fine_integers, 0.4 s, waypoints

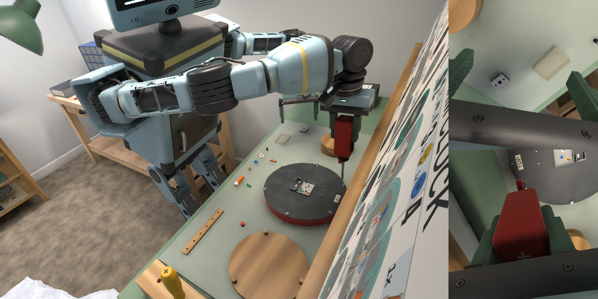R 577 32 238, 4 -3 -100, -100 3 -4, 42. L 358 248 129, 1 -1 -100, -88 -47 0, 110. Base. Camera 722 -583 651, -56 60 -57, 80 58 -18
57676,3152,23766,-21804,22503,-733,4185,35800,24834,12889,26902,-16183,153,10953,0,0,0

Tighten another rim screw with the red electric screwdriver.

57510,5031,23511,-21497,22629,-863,3157,35785,24787,12855,26897,-16183,149,10953,0,-5,-1
